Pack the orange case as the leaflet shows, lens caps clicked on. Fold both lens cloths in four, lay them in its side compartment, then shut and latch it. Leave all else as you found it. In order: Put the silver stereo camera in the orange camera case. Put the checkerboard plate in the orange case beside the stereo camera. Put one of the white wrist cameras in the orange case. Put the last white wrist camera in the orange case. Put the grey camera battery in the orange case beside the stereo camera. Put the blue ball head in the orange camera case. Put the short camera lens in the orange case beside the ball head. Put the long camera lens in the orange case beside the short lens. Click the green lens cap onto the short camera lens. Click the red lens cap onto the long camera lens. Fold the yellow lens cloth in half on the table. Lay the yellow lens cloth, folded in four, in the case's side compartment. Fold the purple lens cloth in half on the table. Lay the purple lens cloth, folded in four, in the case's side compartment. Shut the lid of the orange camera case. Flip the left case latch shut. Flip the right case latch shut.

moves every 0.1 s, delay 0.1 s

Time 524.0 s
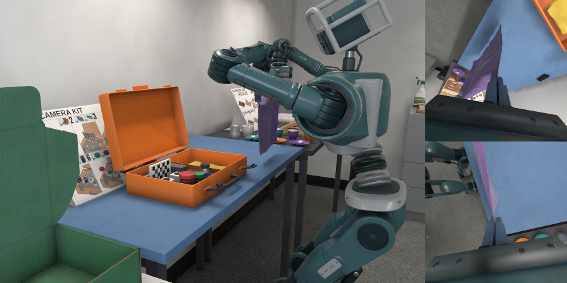C512 R573532668495599491413499549002e640514687 L547532624500585552400500499002e510498530

hold
hold
hold
hold
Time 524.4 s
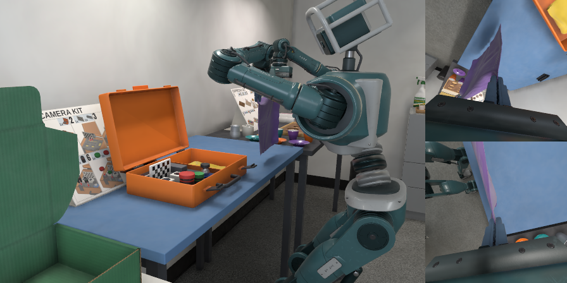C512 R573532668494599491413499549002e640514687 L547532624500585552400500499002e510498530

hold
hold
hold
hold
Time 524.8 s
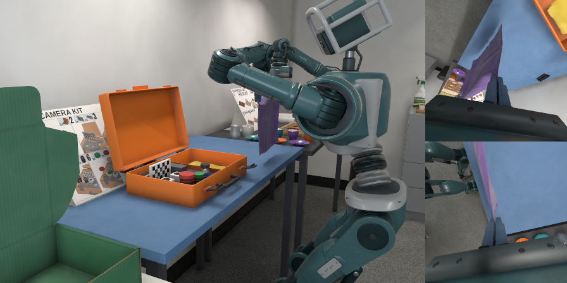C512 R573532668494599491413499549002e640514687 L547532624500585552400500499002e511498530

hold
hold
hold
hold
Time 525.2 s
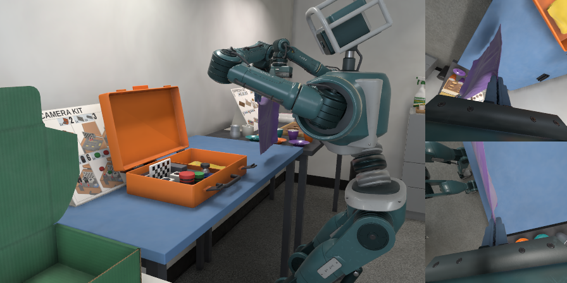C512 R573532668494599491413499549002e640514687 L547532624500585552400500499002e511498530

hold
hold
hold
hold
hold
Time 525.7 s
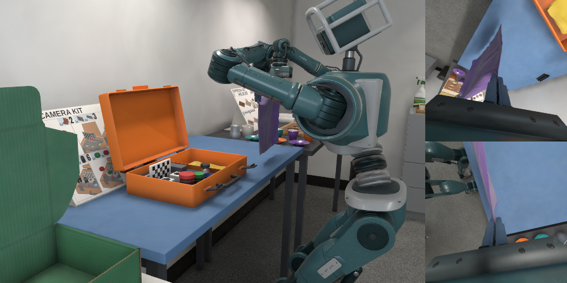C512 R573532668494599491413499549002e640514687 L547532624500585552400500499002e511498530

hold
hold
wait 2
R505501498 L505501498
R511503495 L511503495
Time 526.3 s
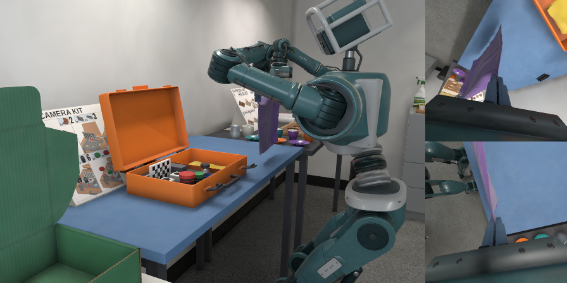C512 R573532668494599491413499549002e640514687 L547532624500585552400500499002e511498530

R515504495 L515504495
R514506496 L514506496
R507508499 L507509499
R499510504 L498510503
